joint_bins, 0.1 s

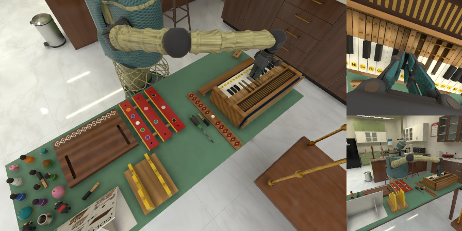R joints 114 6 65 70 121 79 71, 845 127 142, 0 0 -100, -27 -96 0, 12. Torso joints 456. Base. Camera 904 -714 890, -31 38 -87, 79 62 -1

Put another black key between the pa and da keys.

128 128 128 128 128 128 128 61 128 128 128 128
